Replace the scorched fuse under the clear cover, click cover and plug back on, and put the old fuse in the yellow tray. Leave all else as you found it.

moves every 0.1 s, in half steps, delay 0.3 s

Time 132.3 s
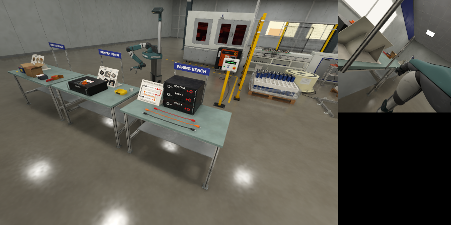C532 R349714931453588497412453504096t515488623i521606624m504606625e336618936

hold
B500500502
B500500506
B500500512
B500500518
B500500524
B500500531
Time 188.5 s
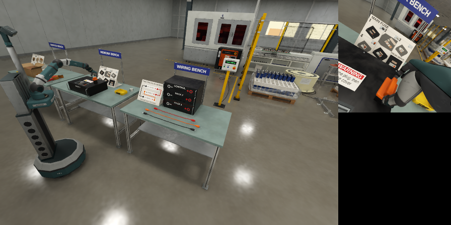C532 R237698784487599509559500581037t515510625i514580625m506544563e194623676

R421504492502494501500m500499505
R407522490501492504500t500501500
R403532489501490504500
R399534490501490504500
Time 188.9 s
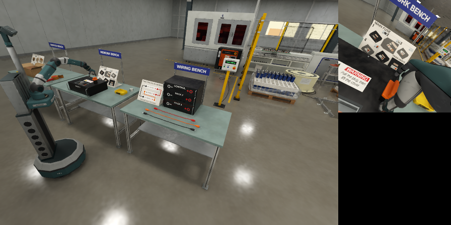C532 R229693783486598510558499582056t515498624i515594625m506544572e191618673

R397536491501490504500
R399534490503490503500
R410530491503492503500
R425526493501494504500
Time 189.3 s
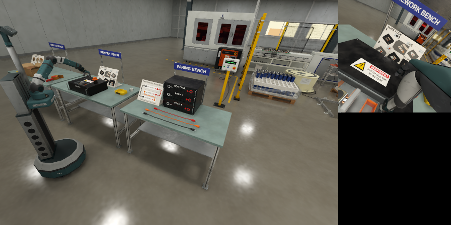C532 R208699780483598511552500586055t515499624i515594625m506543574e184613671

R451524496501496502500
R472522498501498502500
R489512499
R496504499
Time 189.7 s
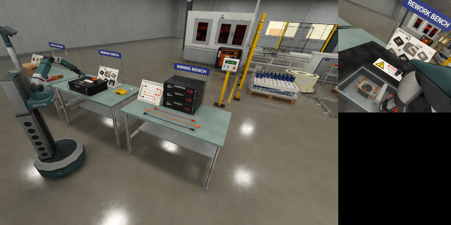C532 R191705779480597511547499588055t515499624i515594625m506543574e177611671

hold
hold
R500522500t500507500i500494500
R500542500t500513500i500488500
R500540500t500513500i500488500
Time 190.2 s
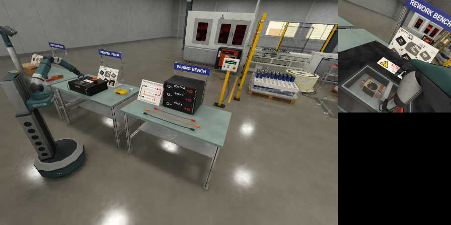C532 R189708778480597511546500589055t515499624i515594625m506543574e176611671

R500522500t500512500i500488500
R500508500t500511500i500488500
Rt500510500i500488500
Rt500503500i501497500
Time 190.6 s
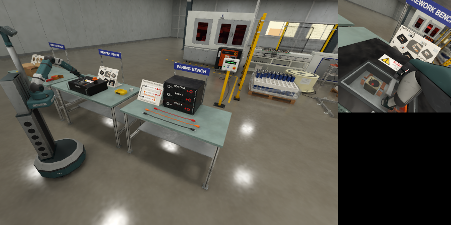C532 R189714779479597511546500589039t515509624i515584625m506543574e177614674

Rt501514498i502488497m500500497
Rt502525495i503478494
Rt502526494i503477494m500500497
Rt502530493i503473493m500500497
R500498500m500500497
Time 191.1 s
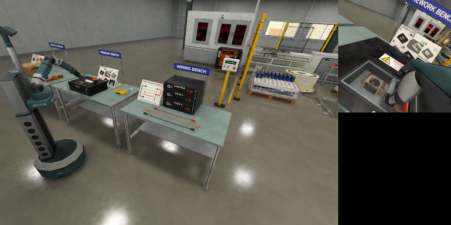C532 R189715779479597511546500589030t515514625i515575625m506543573e177614674

R500484500m500500497
R504470505m500500497
R516460525
R529464548500502500500t503529493i504473492m500500497
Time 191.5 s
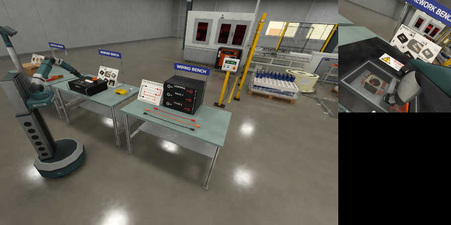C532 R189715779479597511546500589028t515516624i515574625m506543569e177614674

R542478577500504500500
R551488594500506500500
R554492597t505529493m500501498
R550496592502504499500
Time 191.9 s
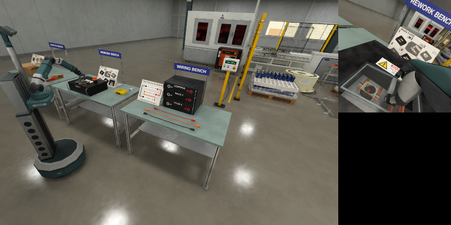C532 R192708783480597511547500588028t513516624i515574625m506543566e177615675

R539514570502504499500
R528532546
R515534523
R505526509
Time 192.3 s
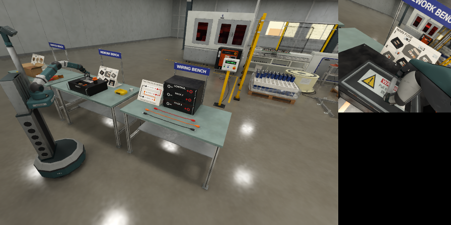C532 R202707803480597511549501587028t516516624i515574625m506544563e182635687

R501512502
hold
Rt501529493m500501500
hold
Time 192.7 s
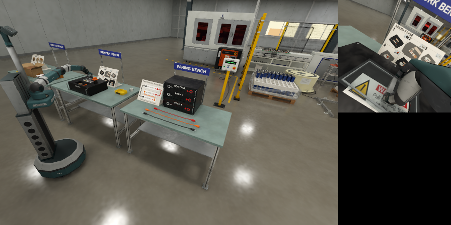C532 R205713810480597511550500586029t516516625i515574625m506544563e184649692

Rt501522495i503479495
Rt500508499i501493499m500499500
R500500500t500499500i500501500
Rt500497500i500503500
R499496498t500495500i500505500
R498480499t499491500i500511500m500499505
R494460493t499494500i500508500m500498507
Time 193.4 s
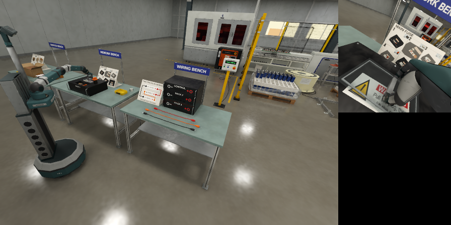C532 R205713810480597512550500586031t516514625i515576625m506544563e184649692

R477456478501500502500t499498500i500504500m500499507
R456466459501498502500m500501506
R434482440503496503500m500501505
R422496427503496503500t500501500
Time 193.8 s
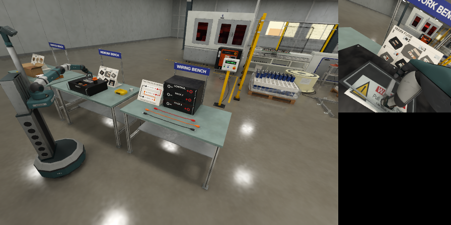C532 R204708809480597512550500586042t516507625i515586626m506542568e184646691

R419504422501496504500
R424510426499496504500
R437528441499496504500
R452546458
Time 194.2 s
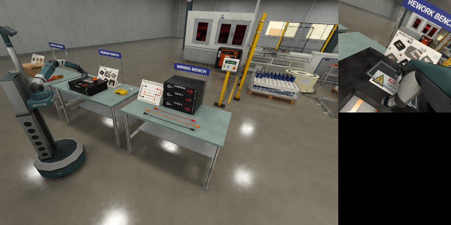C532 R191705796478597514548499587042t515508625i515585626m506543574e178625682

R472548477499498502500
R489538493
R498522499
hold
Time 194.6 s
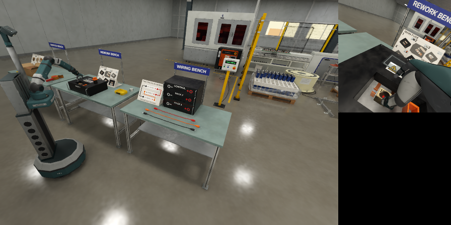C532 R179712785475596514546500589042t515508625i515585626m506543574e173616676

hold
hold
hold
R500528500t500505500i500495500
R500552500t500511500i500489500
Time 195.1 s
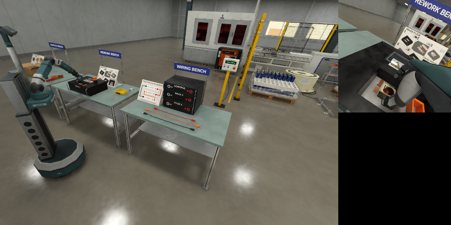C532 R178716784475596513546500589042t515508625i515585626m506543574e173617677

R500548500t500511500i500489500
R500526500t500510500i500488500
R499510498t500509500i500487500
Rt500509500i501487500
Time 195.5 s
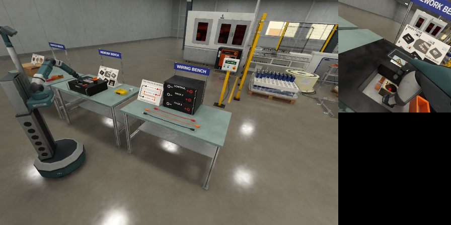C532 R178722784475596513546500589031t515515625i515578626m506543574e173620679

Rt500510500
Rt500503500i500497500
Rt501512496i502486495m500500499
Rt502525491i504474489m500500497
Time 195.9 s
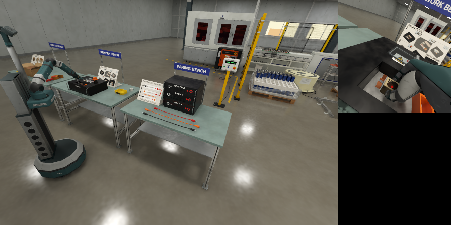C532 R178724784475596513546500589015t515524625i515564626m506543574e173621680

Rt504534486i507466483
Rm500500497
R500484500t504535486i507466484m500500497
R500466500m500500497
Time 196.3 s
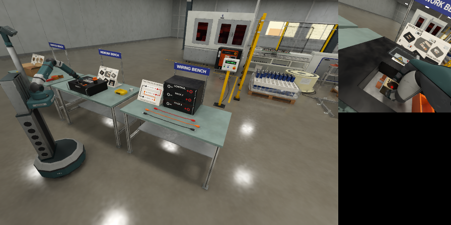C532 R178725784475596513546500589012t515526624i515562625m507543572e173622680

R500434500i507466483m500500497
R501410498
R502406499m500500497
R500402500
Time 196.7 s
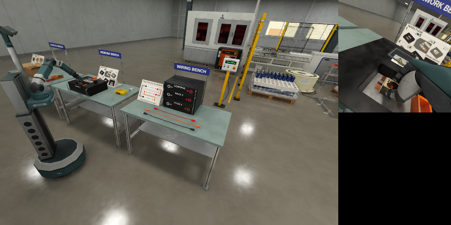C532 R178721784475596513546500589012t515526624i515562626m507544569e173620680

R499398498m500500497
R499398498
R500408500
R498420501m500501498
